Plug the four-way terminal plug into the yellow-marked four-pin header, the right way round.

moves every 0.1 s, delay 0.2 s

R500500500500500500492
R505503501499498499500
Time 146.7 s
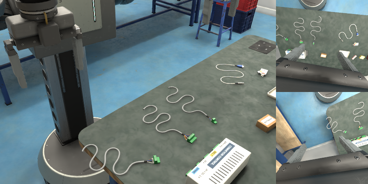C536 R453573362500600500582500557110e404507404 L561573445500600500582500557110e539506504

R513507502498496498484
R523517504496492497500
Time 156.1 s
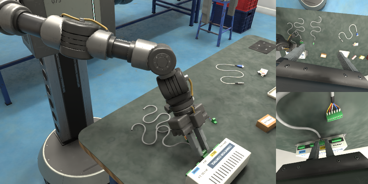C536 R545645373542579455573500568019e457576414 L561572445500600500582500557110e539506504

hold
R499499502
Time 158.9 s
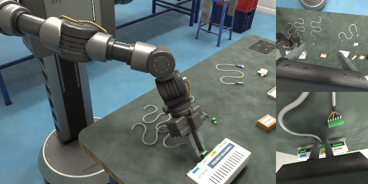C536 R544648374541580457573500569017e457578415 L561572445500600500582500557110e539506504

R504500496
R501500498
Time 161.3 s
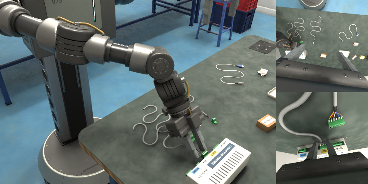C536 R544648374542579455573500569028e454577410 L561573445500600500582500557110e539506504

R488464513501500500526
R489457511
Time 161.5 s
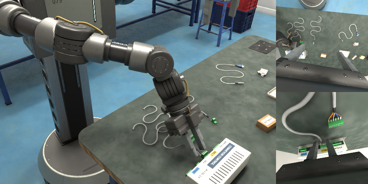C536 R542645376542579455573500569028e452574407 L561573445500600500582500557110e539506504

R491458510500500501540
R494464507500500501540e496473500
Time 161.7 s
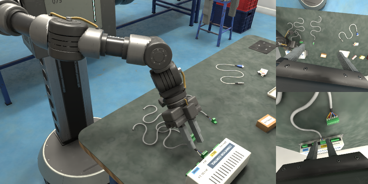C536 R540637378543579455573500569028e450568404 L561573445500600500582500557110e539506504

R496472504500500501535
R498482502
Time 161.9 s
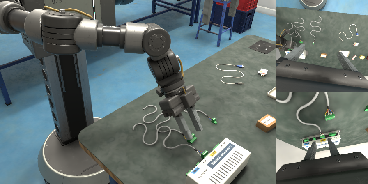C536 R538629380542579455572500569052e449563404 L561573445500600500582500557110e539506504

hold
hold
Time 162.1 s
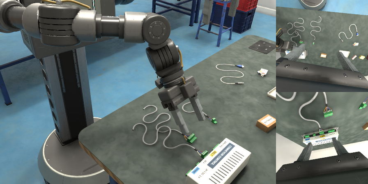C536 R538624381542579455572500569080e449560404 L561573445500600500582500557110e539506504

hold
hold
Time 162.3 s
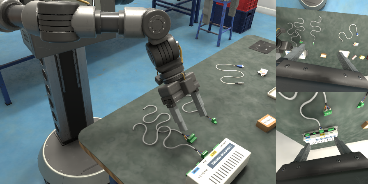C536 R537623381542579455573500569080e449559405 L561573445500600500582500557110e539506504

hold
hold
